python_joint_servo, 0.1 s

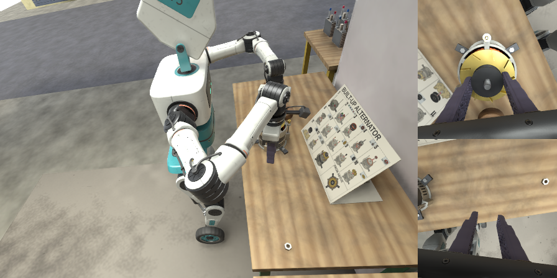R joints 121 68 -98 119 -70 102 69, 359 -300 249, 0 0 -100, -29 -96 0, 37. L joints 96 12 -88 95 -84 93 -29, 415 -6 159, 0 0 -100, -93 36 0, 57. Torso joints 396. Base. Camera 257 -817 887, -14 69 -71, 99 3 -16
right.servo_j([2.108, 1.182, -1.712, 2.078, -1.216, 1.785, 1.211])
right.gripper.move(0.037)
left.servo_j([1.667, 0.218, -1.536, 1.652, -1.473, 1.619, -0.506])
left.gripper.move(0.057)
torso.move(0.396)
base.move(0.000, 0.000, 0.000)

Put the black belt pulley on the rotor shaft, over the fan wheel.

right.servo_j([2.108, 1.181, -1.712, 2.077, -1.216, 1.786, 1.210])
left.servo_j([1.665, 0.221, -1.538, 1.659, -1.479, 1.612, -0.502])
left.gripper.move(0.072)
